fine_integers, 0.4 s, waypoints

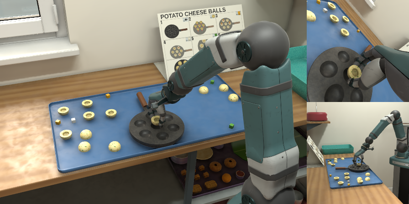R 502 -219 60, 0 0 -100, 88 -47 0, 35, tips 15 22 124, 24 72 125, 7 72 125. Base. Camera -2 562 775, 46 -68 -57, -83 -56 1
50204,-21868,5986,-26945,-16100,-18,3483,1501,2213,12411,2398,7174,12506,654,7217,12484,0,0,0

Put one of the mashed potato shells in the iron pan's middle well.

50204,-21868,4186,-26918,-16147,-40,2019,1603,2760,12340,2363,6900,12454,651,7012,12445,3,0,3
